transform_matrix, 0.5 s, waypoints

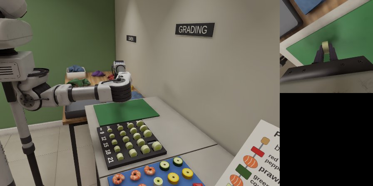R 663 224 55, -1 0 -100, 97 -24 0, 17. Base. Camera 408 -770 492, 35 87 -36, 93 -36 3
matrix: 0.238 0.971 -0.005 0.663 0.971 -0.238 -0.002 0.224 -0.003 -0.005 -1.000 0.055; gripper: 0.017
base: 0.000 0.000 0.000

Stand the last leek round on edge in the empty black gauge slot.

matrix: 0.746 0.666 0.003 0.679 0.666 -0.746 0.003 0.026 0.004 0.000 -1.000 0.093; gripper: 0.015
